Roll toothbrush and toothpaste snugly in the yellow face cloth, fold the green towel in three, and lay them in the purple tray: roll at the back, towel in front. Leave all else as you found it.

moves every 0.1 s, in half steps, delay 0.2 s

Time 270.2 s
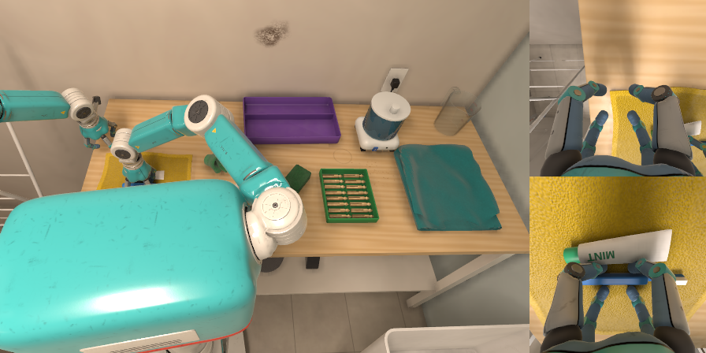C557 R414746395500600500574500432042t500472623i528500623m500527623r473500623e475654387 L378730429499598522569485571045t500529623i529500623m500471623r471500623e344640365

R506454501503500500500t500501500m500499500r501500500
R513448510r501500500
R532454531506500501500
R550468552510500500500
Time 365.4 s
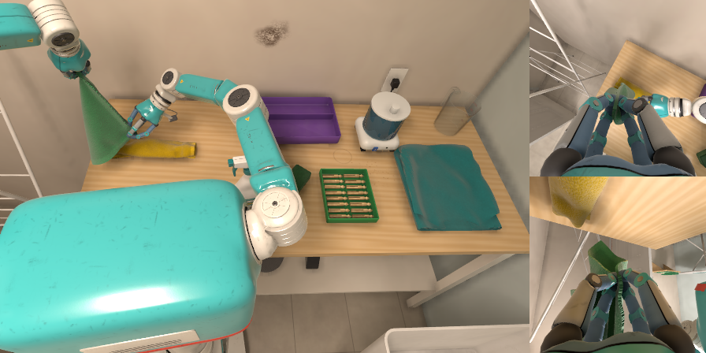C557 R408709419433561458501444417000t500495623i508500624m500508626r495500626e496653396 L391647417474586543530465589001t500505624i507500623m500491626r493500626e358586340

hold
hold
hold
hold
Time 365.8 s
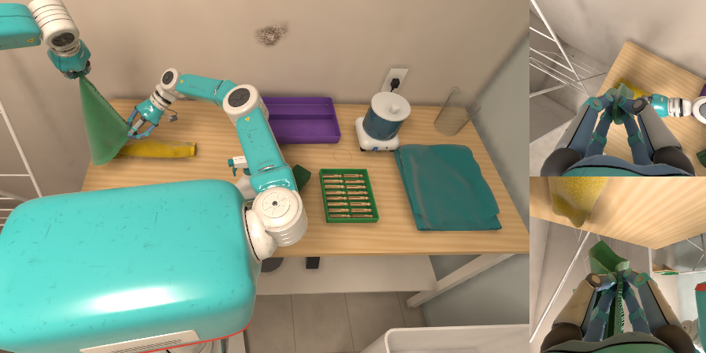C557 R408709419433561458501444417000t500495623i508500624m500508626r495500626e496653396 L391647417474586543530465589001t500505624i507500623m500491626r493500626e358586340

R508492497502500496500 L500498497499498498500
R518488497504502492500 L500498497499492496500
R534478499507502487500e528448507 L500500497497484492500e500500500
R547470499511502481500 L499502498494478489500
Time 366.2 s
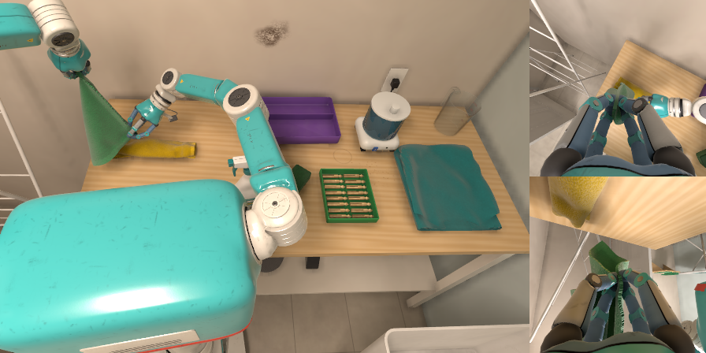C557 R409709419434562458500444417000t500495623i508500624m500508626r495500626e497653396 L390647417475587543530465589001t500505624i507500623m500491626r493500626e358586340

R559462498515504476500 L499504498493474488500
R566460497515506473500 L497508500492470486500
R564458499517508472500 L498510497492468486500
R560456497515508471500 L498514497492466486500
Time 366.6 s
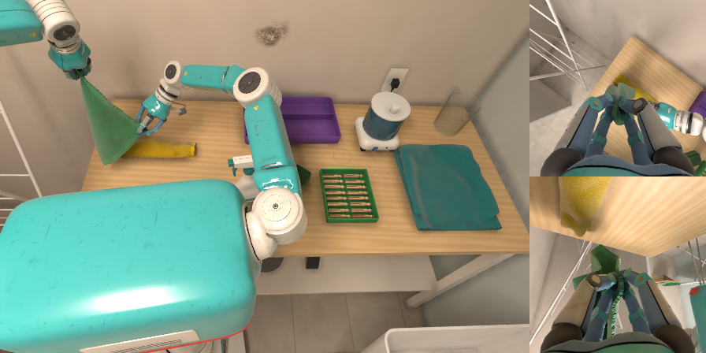C557 R419703419442573465491452413000t500495623i508500624m500508626r495500626e504639397 L390648417475590536513467593001t500505624i507500623m500491626r493500626e359587342

R555456496515510471500 L498520497492466486500
R550458497515512471500 L496522498493468485500
R546460498512514470500 L496524498493468485500
R542460496511516469500 L496528498492468486500
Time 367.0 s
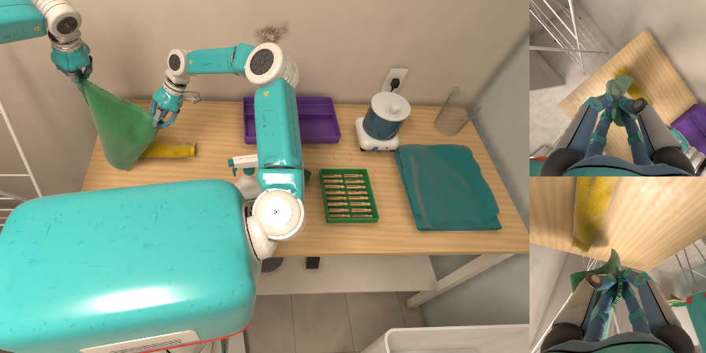C557 R431696419455586476478463409000t500495623i508500624m500508625r495500626e510619393 L390651417477594525490472595001t500505624i507500623m500491626r493500626e360589346

R536462495511518469500 L499532498492468486500
R532464496510518470500 L497536500492468486500
R525466496508520471500m500461462 L496538498493468485500e497516515
R522468496508522471500 L496540498493470485500
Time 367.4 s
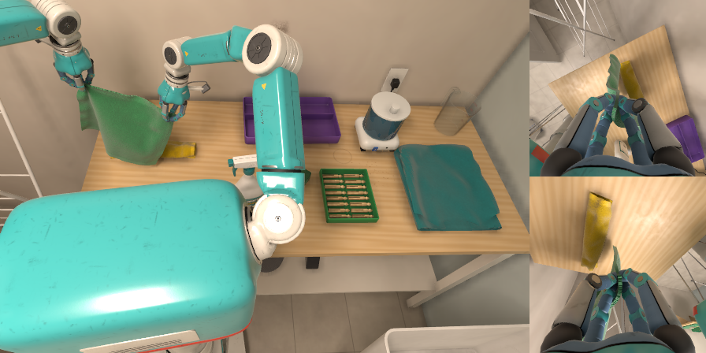C557 R441688419473596489462479410000t500495623i509500624m500508625r495500626e508605386 L389658417483597515464480591001t500505624i507500623m500491626r493500626e360593349

R518470497507522472500 L498542497493472488500
R512472496504522472500e467490483 L498542497493472488500
R508476497503522475500e475502494 L499538498493474488500
R506482498504518479500e480504497 L497532500494478489500
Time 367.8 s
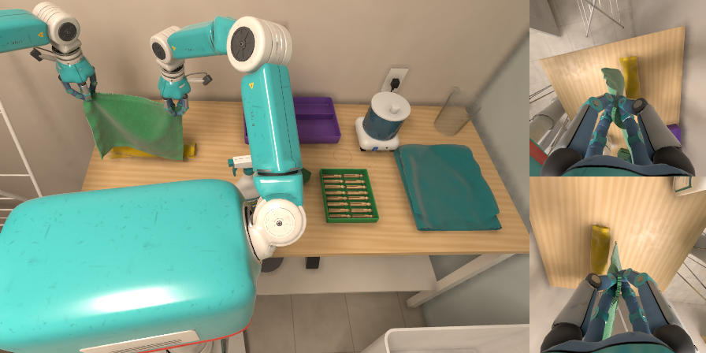C557 R447682419493600498445495416000t500495623i508500624m500508625r495500626e501596379 L389667417491599506443490581000t500505624i507500623m500491626r493500626e358597352

R506486498503512485500e483504498 L499524498497484492500
R503490498501508492500 L499512498499490496500
R502494496501504494500 L499504496
R500496497500502497500
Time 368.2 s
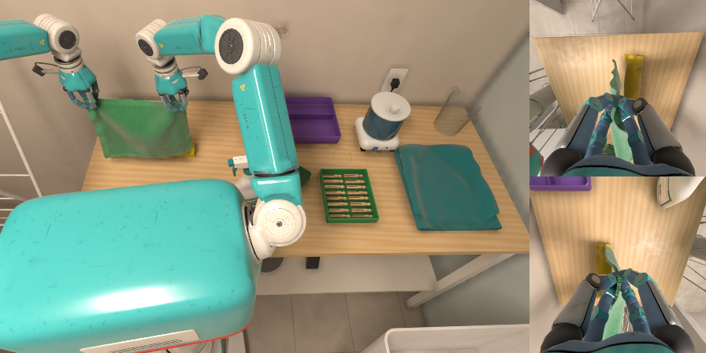C557 R449677419511599500434507425000t500495623i508500624m500508625r495500626e496597377 L388675417499600501429499570000t500505624i507500623m500491626r493500626e356601355

R500496497
hold
hold
hold
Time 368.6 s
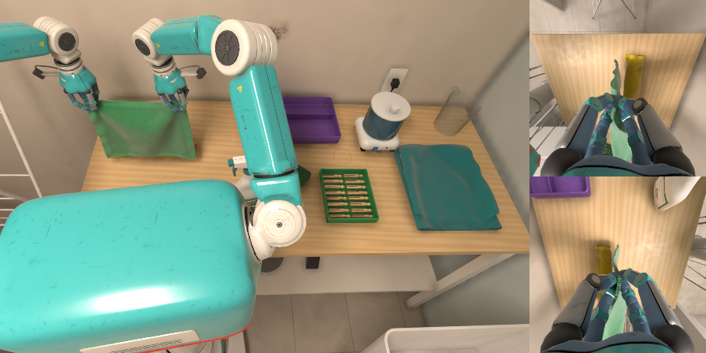C557 R449677419514599500432510427000t500495623i508500624m500508625r495500626e495597377 L388677416500600500427500568000t500505624i507500623m500491626r493500626e356602355

hold
hold
hold
hold
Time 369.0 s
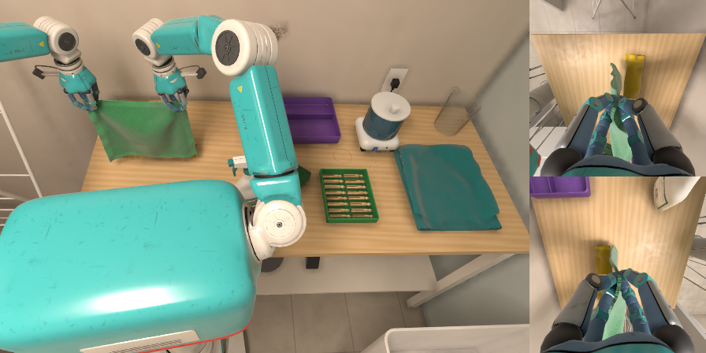C557 R449677419514599500433510427000t500495623i508500624m500508625r495500626e495597377 L388677416500600500427500568000t500505624i507500623m500491626r493500626e356602355

hold
hold
hold
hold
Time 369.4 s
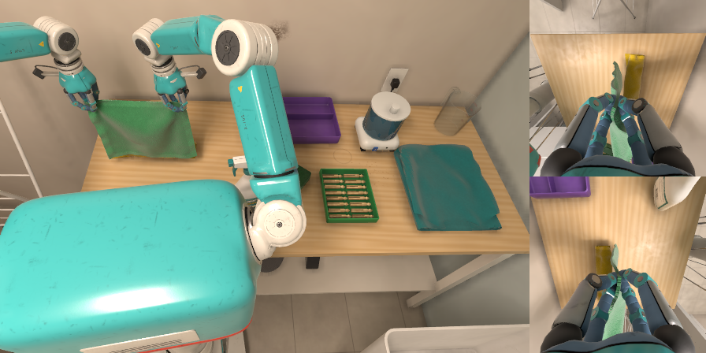C557 R449677419514599500433510427000t500495623i508500624m500508625r495500626e495597377 L388677416500600500427500568000t500505624i507500623m500491626r493500626e356602355

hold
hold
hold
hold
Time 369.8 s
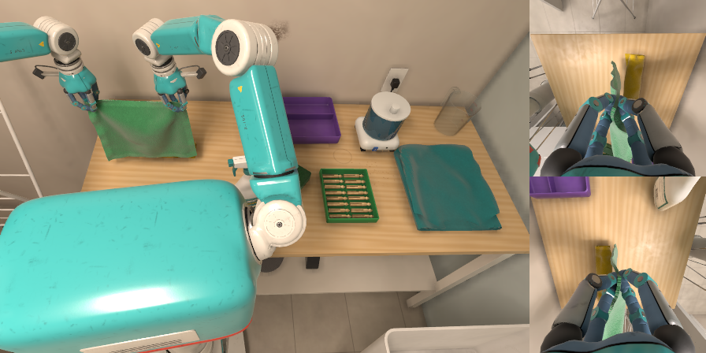C557 R449677419514599500433510427000t500495623i508500624m500508625r495500626e495597377 L388677416500600500427500568000t500505624i507500623m500491626r493500626e356602355

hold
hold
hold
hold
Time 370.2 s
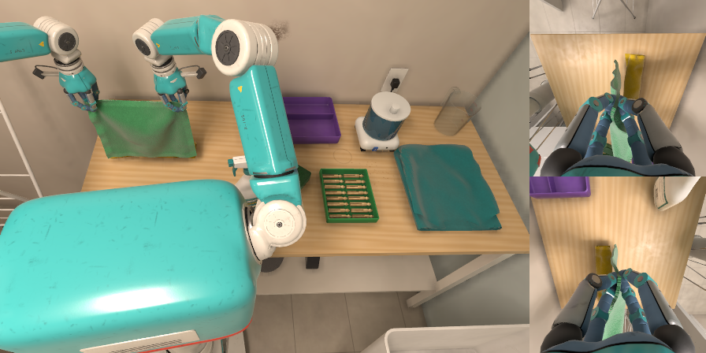C557 R449677419514599500433510427000t500495623i508500624m500508625r495500626e495597377 L388677416500600500427500568000t500505624i507500623m500491626r493500626e356602355

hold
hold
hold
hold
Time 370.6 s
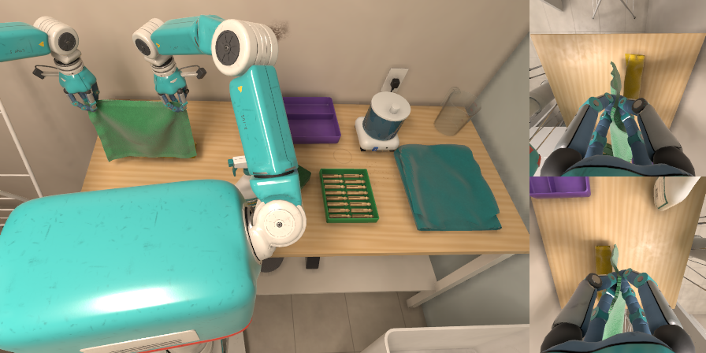C557 R449677419514599500433510427000t500495623i508500624m500508625r495500626e495597377 L388677416500600500427500568000t500505624i507500623m500491626r493500626e356602355

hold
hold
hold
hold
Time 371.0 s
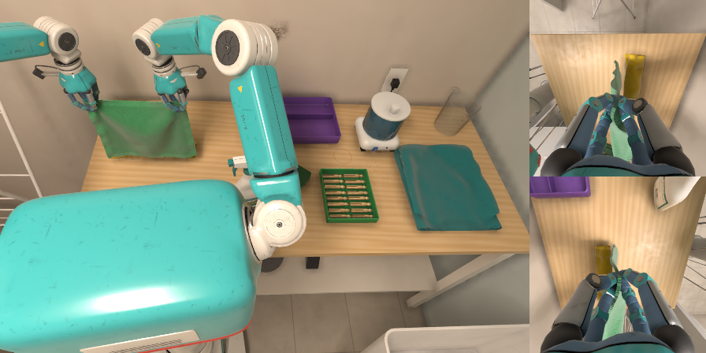C557 R449677419514599500433510427000t500495623i508500624m500508625r495500626e495597377 L388677416500600500427500568000t500505624i507500623m500491626r493500626e356602355

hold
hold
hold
R500498503 L500498503 B498500500
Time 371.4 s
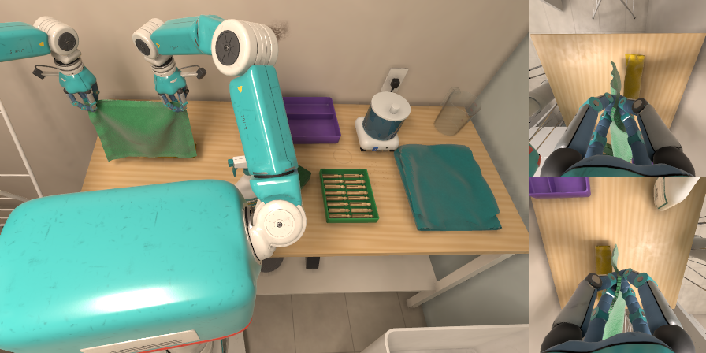C557 R449677419514599500433510427000t500495623i508500624m500508625r495500626e495597377 L388677416500600500427500568000t500505624i507500623m500491626r493500626e356602355

R499498508 L497498510 B495500500
R498496514 L498496514 B492500500
R496496518 L499494518 B489500500
R496496521 L497496522 B488500500
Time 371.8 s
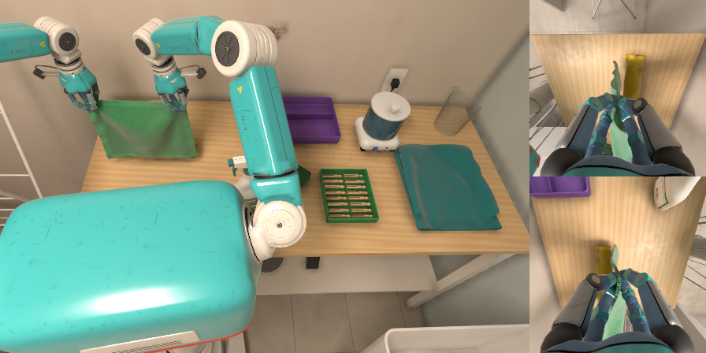C557 R449677419514599500432510427000t500495623i508500624m500508625r495500626e495598377 L388677417500600500427500568000t500505624i507500623m500491626r493500626e356603354

R495496524 L495498524 B487500500
R495498524 L495498524 B487500500
R496498518 L496496518 B489500500
R497496512 L499496511 B491500500
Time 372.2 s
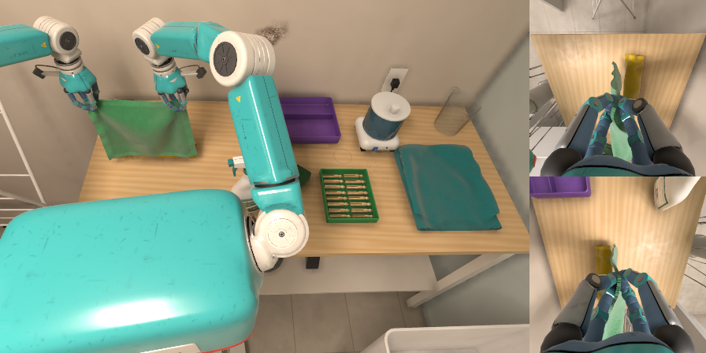C557 R449677419514599500432510427000t500495623i508500624m500508625r495500626e494601374 L388677417500600500427500568000t500505624i507500623m500491626r493500626e359606352

R499498508 L499498508 B494500500
L500498503
hold
hold
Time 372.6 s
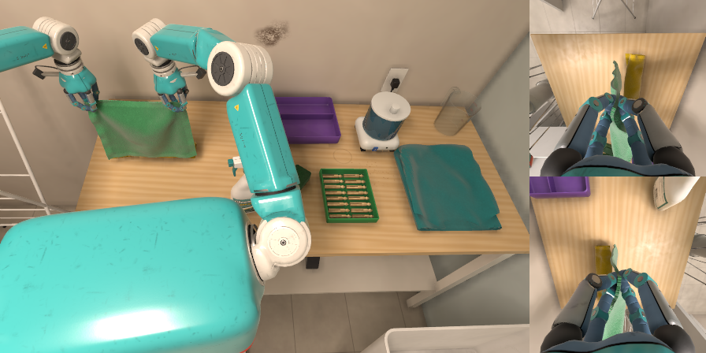C557 R449677419514599500433510427000t500495623i508500624m500508625r495500626e493604371 L388677416500600500427500568000t500505624i507500623m500491626r493500626e361608351

hold
hold
hold
hold
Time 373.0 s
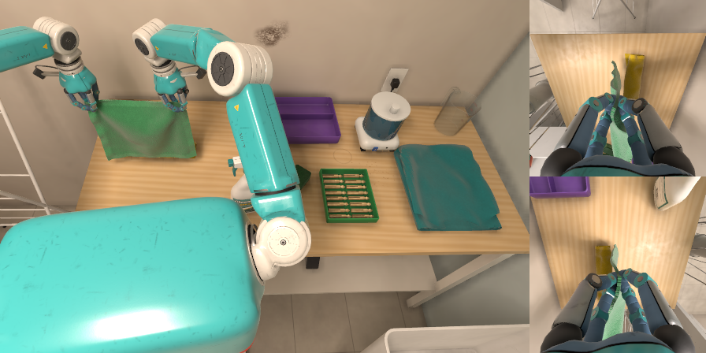C557 R450677419514599500433510427000t500495623i508500624m500508625r495500626e493604371 L388677416500600500427500568000t500505624i507500623m500491626r493500626e361608350

hold
hold
hold
hold
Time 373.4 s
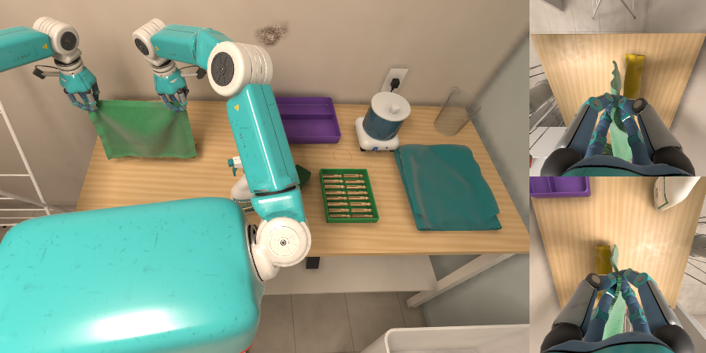C557 R450677419514599500432510427000t500495623i508500624m500508625r495500626e493604371 L388677417500600500427500568000t500505624i507500623m500491626r493500626e361608350

hold
hold
Le494506502
Le484518505
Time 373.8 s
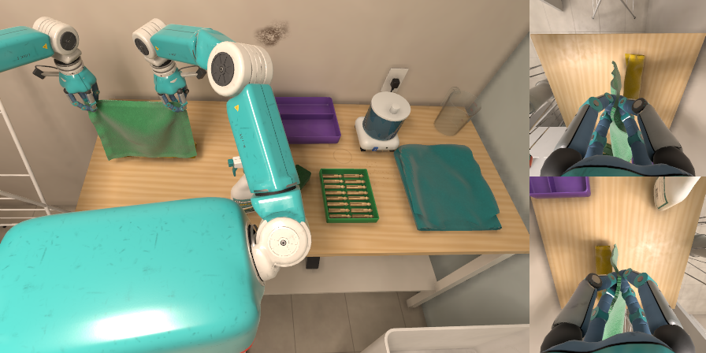C557 R450677419514599500432510427000t500495623i508500624m500508625r495500626e493604371 L388677416500600500427500568000t500505624i507500623m500491626r493500626e361608350

L500498497e476526505
Le475528507
Le476530508
L500496497500500500500e478532507
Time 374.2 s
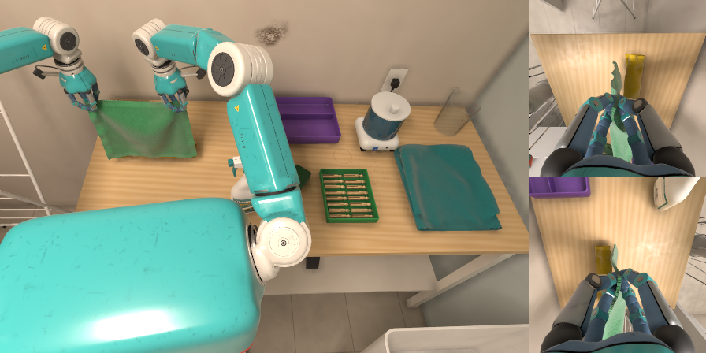C557 R450677419514599500432510427000t500495623i508500624m500508625r495500626e493604371 L388677416500600500427500568000t500505624i507500623m500491626r493500626e358611351

Le484526505
hold
hold
hold
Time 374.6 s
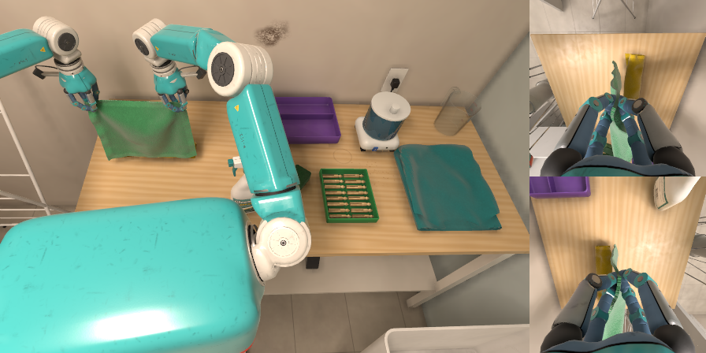C557 R450677419514599500432510427000t500495623i508500624m500508625r495500626e493604371 L388677416500600500427500568000t500505624i507500623m500491626r493500626e354617352

hold
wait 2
R500498497
Re513512513
Re524520522
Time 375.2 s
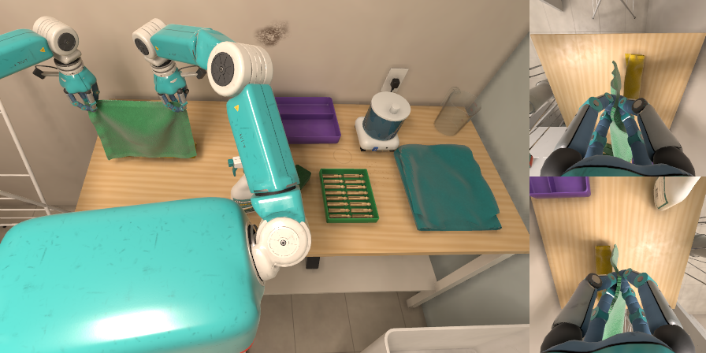C557 R450677419514599500432510427000t500495623i508500624m500508625r495500626e493604371 L388677416500600500427500568000t500505624i507500623m500491626r493500626e354617352

R502498499500500500500e524522522
Re521524521
Re519524518
hold
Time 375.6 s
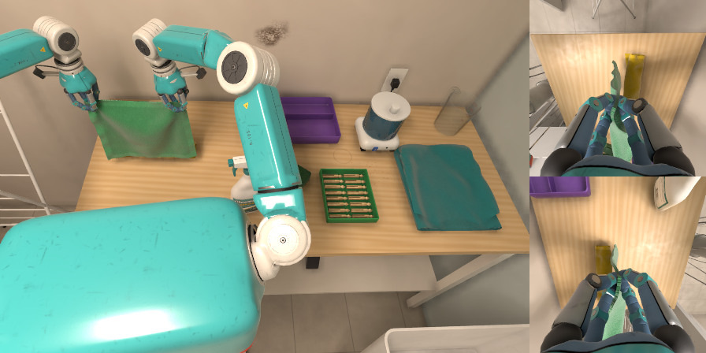C557 R450677419514599500433510427000t500495623i508500624m500508625r495500626e497607375 L388677417500600500427500568000t500505624i507500623m500491626r493500626e354617352

hold
hold
R500496497
hold
hold
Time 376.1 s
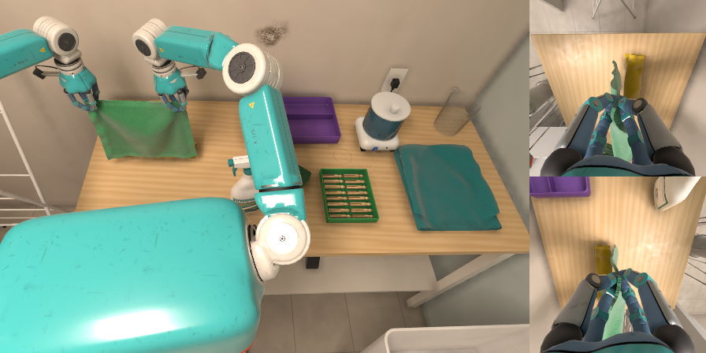C557 R450677419514599500433510427000t500495623i508500624m500508625r495500626e500610377 L388677416500600500427500568000t500505624i507500623m500491626r493500626e354617352

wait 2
R500504497501500504500 L500504497
R499512496503500508500 L500514497503500500500
R500524493504500512500 L500530493506500501500
R500538487505500516500 L499542486
R501552472504502515500 L501554472503498500500
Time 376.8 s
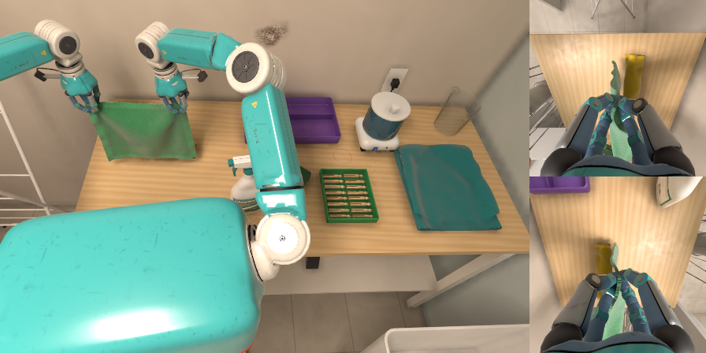C557 R449679419510599502433508427000t500495623i508500624m500508625r495500626e501610377 L388679416500600502427499569000t500505624i507500623m500491626r493500626e353618353

R503562455501502512500 L502564456
R502564440498500507500 L501566439499500498500
R501568426495500504500 L502568428496500498500
R502568423496500501500 L502568423494500499500
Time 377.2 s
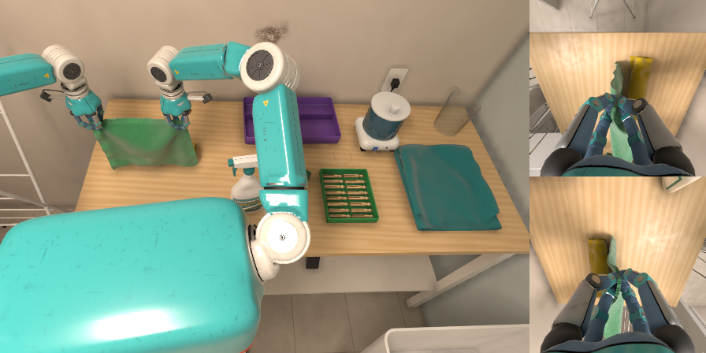C557 R449692412501600503432503427000t500495623i508500624m500508625r495500626e508610379 L388693410499600503427497568000t500505624i507500623m500491626r493500626e348620351

R504570426494500499500 L501568426494500499500
R504574429493500500500 L504570429494500499500
R503576432494500499500 L502572430493500500500
R502576433494502499500 L503572432493500500500
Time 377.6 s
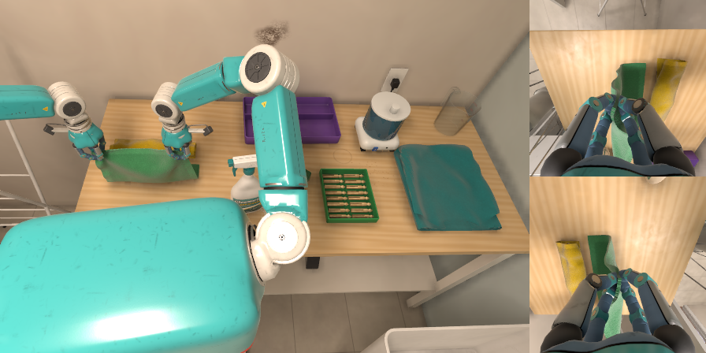C557 R450707396500600499432499427000t500495623i508500624m500508625r495500626e508612380 L389708394500600499427501568000t500505624i507500623m500491626r493500626e342623349

R502578430493502500500 L502572430494498499500
R502572428493500500500 L502568428494498499500
R503570425494500499500 L503566425493500500500e502528509
R503564425494500499500 L503560425493500500500e504524509
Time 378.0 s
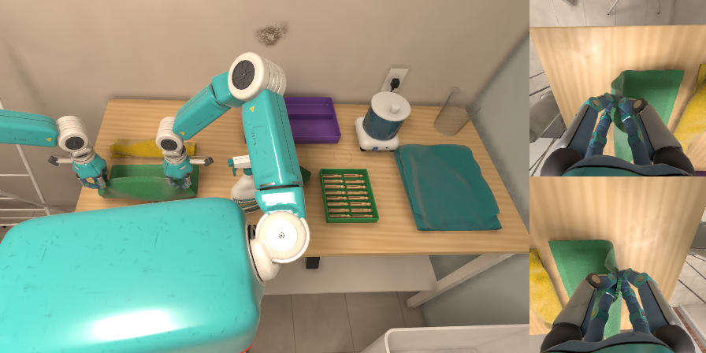C557 R450722383500600495432496427000t500495623i508500624m500508625r495500626e502618381 L389722381500600495427503568000t500505624i507500623m500491626r493500626e339629349

R502556430494500499500 L502554430494500499500
R502546443 L503546442
R503536458497500500500 L503536455497500500500
R502524473 L502522470
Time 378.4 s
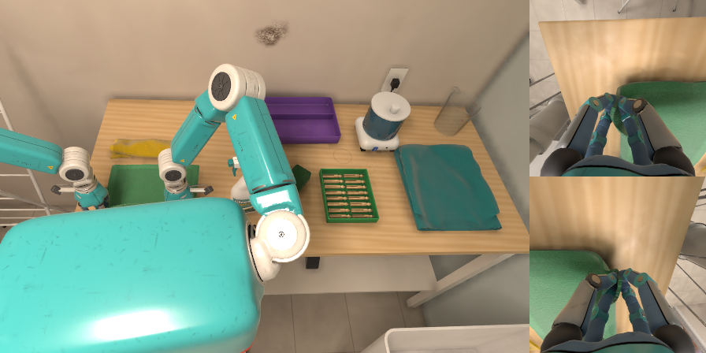C557 R451738366501600490432493427000t500495623i508500624m500508625r495500626e491624381 L390738364500600491427507568000t500504624i507500623m500491626r493500626e339635350

R502514486 L501512484
R500504493
hold
hold
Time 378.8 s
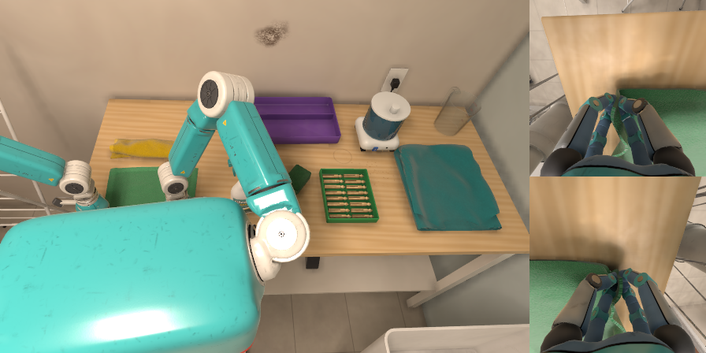C557 R451743361501599489432493427000t500495623i508500624m500508625r495500626e486628379 L390743359500599490427507568001t500505624i506500623m500491626r493500626e339639351

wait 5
R502498496t500521483i467500471m500466468r536500467 L500498497t500477481i470500472m500540466r537500466
R502500496t500501495i489500489m500488487r514500487 L499500496t500497494i492500491m500517486r514500486
R502502493500498500500t500481500i519500499m500519498r485500497 L500502493t500522500i521500500m500487496r484500496
R504504492500496500500t500471501i530500500m500530499r467500498 L498504491t500532500i532500501m500471497r469500497
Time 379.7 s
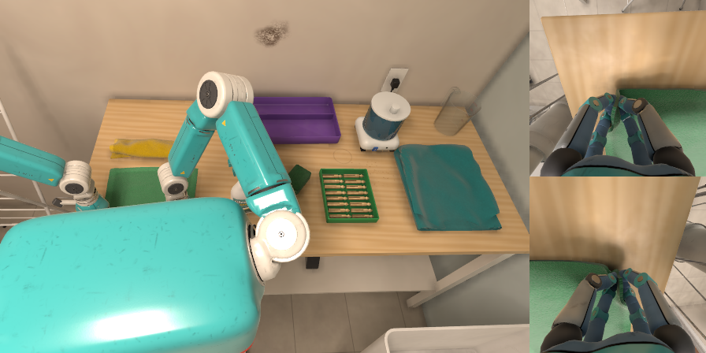C557 R451743360501599489432493427000t500495622i509500624m500508625r495500626e485628379 L390743359500599490427507568001t500505623i507500623m500491626r493500626e339639351

R506504491500494500500t500466502i532500501m500532500r464500498 L500504490t500534501i534500501m500468498r466500499
R506504491t500481501i520500501m500520500r475500500 L500504490t500518499i520500500m500478499r477500500
R504504489500496500500t500493500i507500500m500507500r490500500 L500504490t500506500i507500500m500491500r491500500
R504502489500494500500r499500500 L497502490t500499500m500499500r499500500
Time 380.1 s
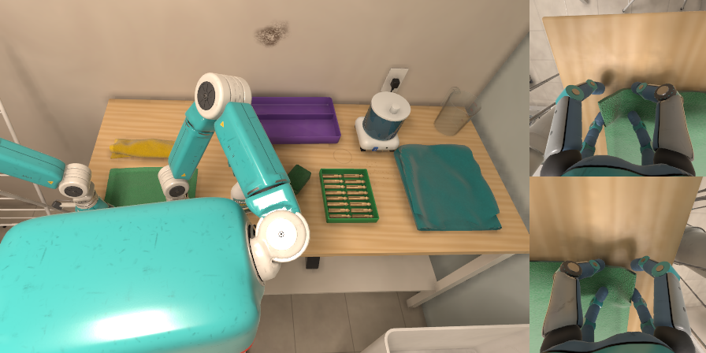C557 R451745359501599489434493425051t500468623i532500623m500532624r470500623e484628379 L390744357500599490427507568051t500534623i532500623m500469623r469500623e339640351

R504500489t500501500i499500500m500499500 L497500490m500501501
R506500488500496500500r501500500 L499500488i499500500
R506498488500494500500 L499498486
R506498488500494500500 L497498487
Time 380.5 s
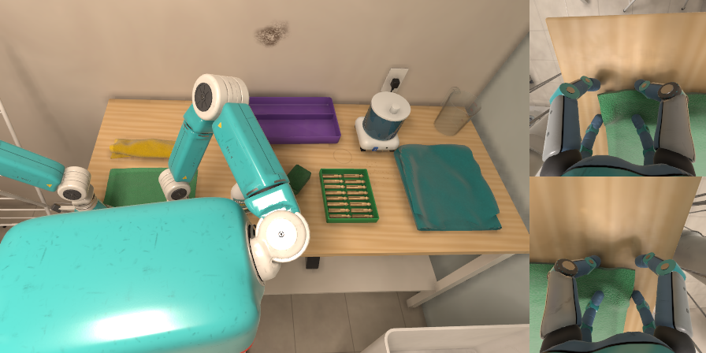C557 R452745357501599489436492423065t500461623i540500623m500539623r461500623e483628378 L389745355501599490427507568065t500539623i540500623m500461623r460500623e338641351

R506498488500494500500r501500501 L497496490r501500501
R504492489500494500500 L497492490
R506478491500490500500 L497480490r502500501
R506462495500486500500 L496466495r501500500
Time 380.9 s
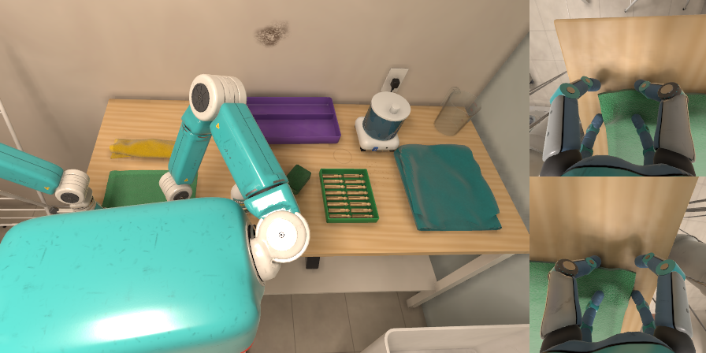C557 R454745355501599489440492420065t500461623i539500623m500539623r461500623e482627377 L389745353501599490427507568064t500539623i539500623m500461623r461500623e338641350

R506452501502482499500 L497454502500504500500e494464489
R504452509502476499500 L497454510501510502500e502460493
R501466524504472499500 L498468524504520502500
R499480538504472499500 L498482537504528502500
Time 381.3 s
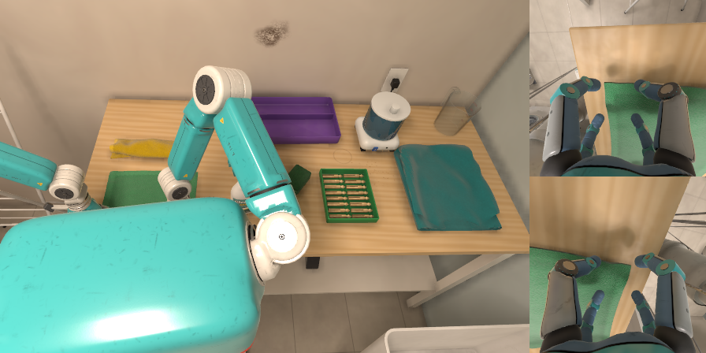C557 R455739355502599490448493415065t500461623i539500623m500539623r462500624e484622377 L388739353500599490428507569064t500539623i539500623m500461623r462500624e336636348

R497490545504470499500 L498490544504532502500
R496494548506470498500 L501492547507534502500
R499494548507468500500 L501492547507536502500
R500494546507468500500 L500492546507536502500
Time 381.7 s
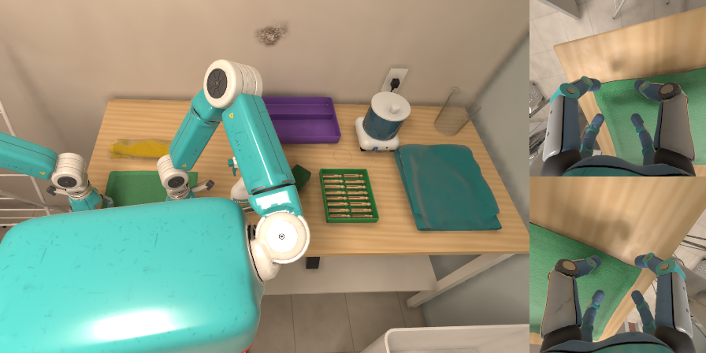C557 R454734364505600494470496405065t500461623i539500623m500539623r462500624e490620378 L388734361497600493444504583064t500539623i539500623m500461623r462500623e338632349

R498494547506470498500 L501494547507536502500
R496494548506470498500 L501494547507536502500e517496509
R496494548507468500500 L501494547507536502500e517496509
R498494547507468500500 L500494546507536502500
